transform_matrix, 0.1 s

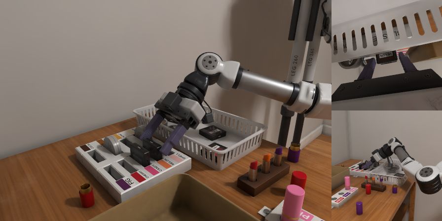R 906 -231 55, 77 -12 -63, 15 99 0, 65. Camera 1246 111 316, -69 -63 -36, -66 75 -3
matrix: -0.624 0.152 0.766 0.906 0.094 0.988 -0.120 -0.231 -0.775 -0.003 -0.631 0.055; gripper: 0.065

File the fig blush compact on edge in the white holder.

matrix: -0.640 0.143 0.755 0.904 0.077 0.989 -0.123 -0.231 -0.765 -0.021 -0.644 0.080
